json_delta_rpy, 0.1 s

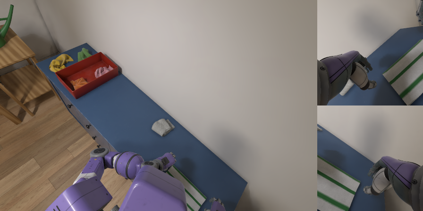R 469 -211 107, 21 0 -98, 98 3 21, 34, tips 15 22 125, 21 71 125, 4 72 125, -13 72 122. L 462 79 108, 20 -3 -98, -96 17 -21, 34, tips 15 -22 124, 21 -71 125, 4 -72 125, -12 -72 122. Base. Camera 189 87 1000, 48 28 -83, 69 -70 16

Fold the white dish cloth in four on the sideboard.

{"right": {"position": {"x": 1.3, "y": -1.8, "z": 1.7}}, "left": {"position": {"x": 0.1, "y": -3.0, "z": -0.3}, "rotation": {"roll": 0.0, "pitch": 0.3, "yaw": -1.0}}}
